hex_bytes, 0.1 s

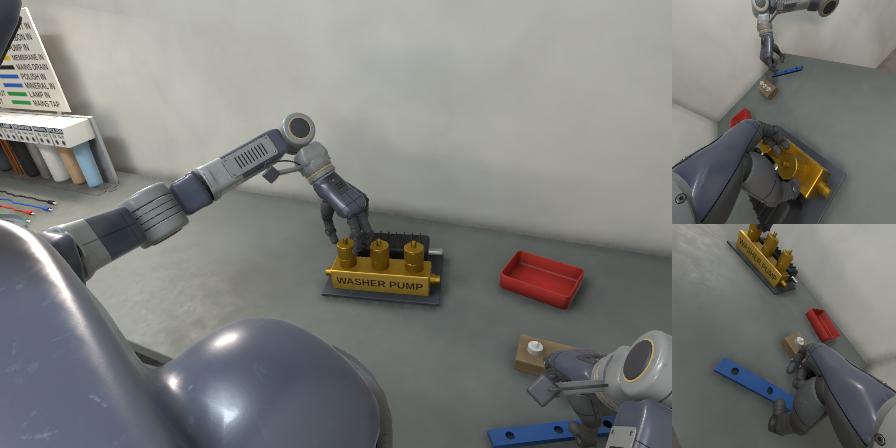R 252 554 372, 0 100 0, 0 0 100, 24, tips 17 20 107, 16 75 108, 6 43 74, -10 40 66, -21 39 60. L -31 481 731, 0 100 0, -77 0 64, 45, tips 15 -16 124, 24 -77 125, 6 -77 125, -10 -40 66, -22 -39 60. Base. Camera 594, -6 51 86, 99 11 0

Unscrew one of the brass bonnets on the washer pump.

800800748800800800C5B8008008008067F27FD8008008008008008008008008007FE805841800800800D2A80080080080180D80180080D801800800800800800800800803803
